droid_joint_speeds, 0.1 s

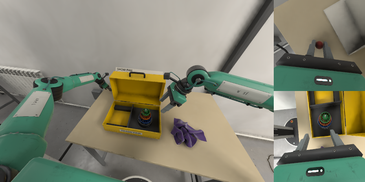R joints 93 42 -84 118 -76 70 -20, 486 -53 262, -4 47 -88, 100 9 0, 68. L joints 85 41 -115 46 131 -47 129, 810 437 36, 36 -31 -88, -65 -76 0, 25. Torso joints 630. Base. Camera 141 18 630, 75 15 -64, 20 -98 0

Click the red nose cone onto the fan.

[-0.01, -0.01, -0.01, -0.01, -0.01, 0.00, 0.00, 0.39, 0.39, 0.18, -0.03, 0.40, -0.15, -0.29, -0.07, 1.00, 0.004, 0.000, 0.000, 0.00]
